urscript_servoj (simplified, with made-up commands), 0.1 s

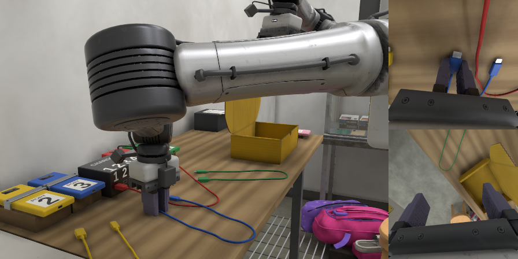R joints 106 51 -73 137 113 -90 28, 329 -158 314, 11 20 -97, 88 -48 0, 94. L joints 87 47 -109 110 81 -71 49, 473 220 12, 0 0 -100, -28 -96 0, 16. Torso joints 283. Base. Camera 83 812 330, 44 -87 -21, -89 -45 -1
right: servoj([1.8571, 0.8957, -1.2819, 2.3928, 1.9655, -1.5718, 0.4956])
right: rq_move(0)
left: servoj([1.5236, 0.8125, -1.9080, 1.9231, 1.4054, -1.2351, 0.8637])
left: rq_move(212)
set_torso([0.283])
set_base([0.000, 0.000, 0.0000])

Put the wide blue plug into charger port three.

left: servoj([1.5328, 0.8163, -1.9027, 1.9293, 1.4144, -1.2449, 0.8627])
left: rq_move(255)
set_base([0.000, 0.000, -0.0001])
